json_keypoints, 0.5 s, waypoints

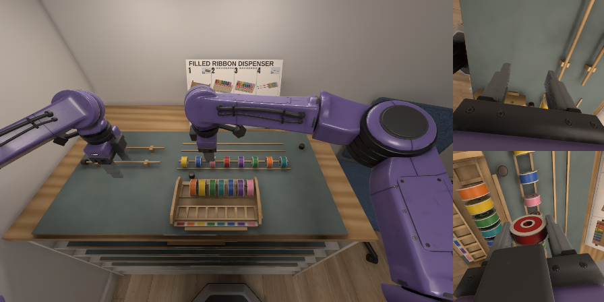R 522 52 159, 26 0 -97, 97 0 26, 55. L 467 323 145, 0 0 -100, 100 0 0, 57. Base. Camera 129 0 593, 66 0 -75, 0 -100 0
{"right": {"points": [490.3, 52.1, 274.7, 485.6, 51.8, 149.1, 557.8, 51.8, 168.7]}, "left": {"points": [466.6, 323.2, 265.1, 505.1, 322.8, 145.1, 428.3, 322.6, 145.0]}, "base": [0.0, 0.0, 0.000]}

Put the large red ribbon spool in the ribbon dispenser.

{"right": {"points": [413.5, 140.7, 230.3, 413.3, 140.7, 106.0, 475.9, 140.7, 122.8]}, "left": {"points": [466.7, 323.7, 265.2, 505.3, 323.2, 145.3, 428.5, 323.1, 145.2]}}
